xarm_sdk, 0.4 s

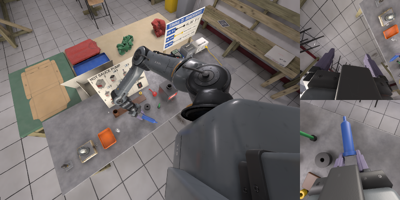R 281 -281 869, -52 13 -84, 20 98 3, 38. L 424 358 1284, 0 0 -100, 0 -100 0, 94. Base. Head -79 66. Camera 171 -58 1717, 8 -40 -91, -98 -19 0
right.set_servo_cartesian([281.2, -281.3, 869.1, 178.0, -32.5, 169.5])
right.set_gripper_position(342)
left.set_servo_cartesian([423.7, 358.4, 1284.1, 180.0, 0.0, 0.0])
left.set_gripper_position(850)
base.move(0.0, 0.0, 0.0)
head.move(-79.1, 65.7)

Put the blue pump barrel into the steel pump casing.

right.set_servo_cartesian([250.3, -327.2, 939.4, 168.4, -19.5, 178.7])
right.set_gripper_position(255)
left.set_servo_cartesian([423.5, 357.8, 1283.7, 180.0, 0.0, 0.0])
base.move(-0.3, -0.1, 0.0)
